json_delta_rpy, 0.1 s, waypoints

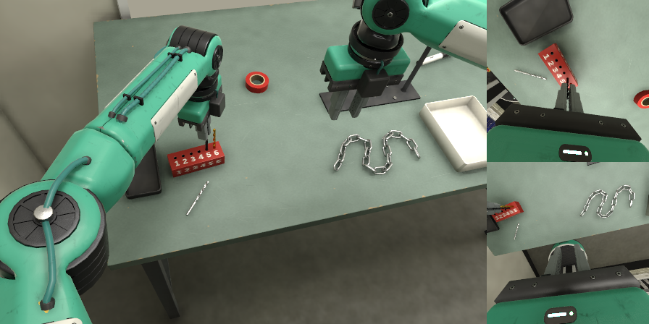R 653 -147 257, 0 0 -100, -5 -100 0, 26. L 779 70 94, -3 -4 -100, 84 -54 -1, 5. Camera 303 147 715, 52 -19 -83, -25 -97 6

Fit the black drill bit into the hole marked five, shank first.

{"right": {"position": {"x": 0.1, "y": 0.5, "z": 0.1}, "rotation": {"roll": 0.0, "pitch": -0.1, "yaw": 0.5}}, "left": {"position": {"x": -0.6, "y": 0.2, "z": -5.1}, "rotation": {"roll": -0.4, "pitch": 0.4, "yaw": 0.1}, "grip": 0.00}}
